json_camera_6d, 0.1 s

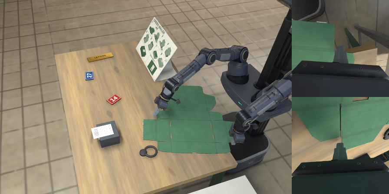R 56 110 1737, -44 81 39, 7 46 -88, 0. L 507 265 1607, -3 70 72, -1 72 -70, 0. Base. Camera 1350, 3 -70 -72
{"right": {"position": [0.056, 0.110, 1.737], "rotation": [0.893, 0.366, 0.262, 0.069, 0.463, -0.884], "gripper": 0.000}, "left": {"position": [0.507, 0.265, 1.607], "rotation": [1.000, 0.022, 0.013, -0.007, 0.716, -0.698], "gripper": 0.000}, "base": [0.000, 0.000, 0.000]}

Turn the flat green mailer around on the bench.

{"right": {"position": [0.058, 0.115, 1.741], "rotation": [0.893, 0.366, 0.262, 0.070, 0.462, -0.884], "gripper": 0.000}, "left": {"position": [0.507, 0.270, 1.615], "rotation": [1.000, 0.023, 0.013, -0.007, 0.716, -0.698], "gripper": 0.001}, "base": [0.000, 0.000, 0.000]}
